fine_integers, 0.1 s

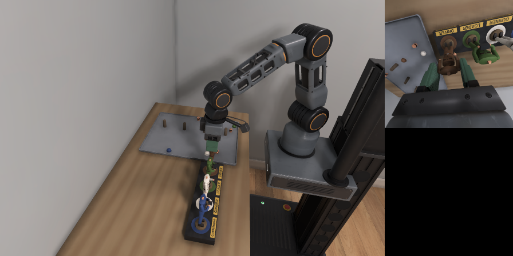R 409 236 161, 0 0 -100, -2 100 0, 45. Base. Camera 361 884 683, 15 -80 -58, -98 -21 3
40923,23640,16066,266,-31398,-34,4519,0,0,0

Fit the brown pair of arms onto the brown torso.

40937,23553,15478,265,-31405,-42,3531,13,0,-6
